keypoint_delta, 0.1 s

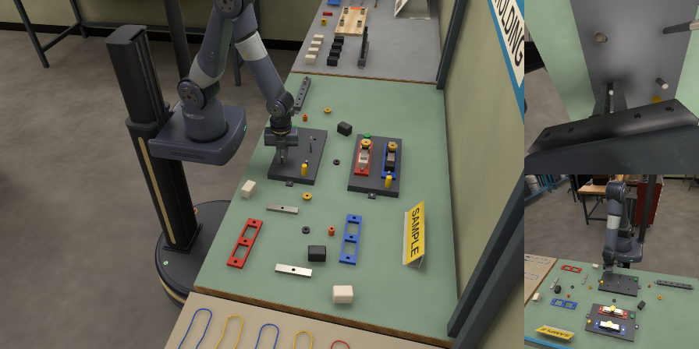R 15 930 1093, 0 100 1, 100 0 -10, 9. Base. Camera 1816, -4 67 74, 100 6 0

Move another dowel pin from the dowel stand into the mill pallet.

R499504500509499499492499501 B500500500
